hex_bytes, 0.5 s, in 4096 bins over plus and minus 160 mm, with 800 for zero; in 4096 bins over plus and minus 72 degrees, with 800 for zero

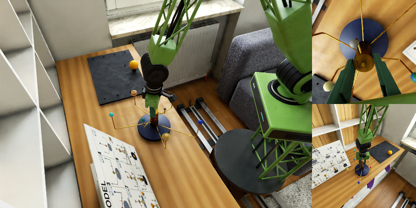R -3 672 543, 0 100 0, -20 0 -98, 37. Base. Camera 786, 1 75 66, 100 -1 0

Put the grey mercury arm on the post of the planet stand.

8018017FC8008008007F4800800800
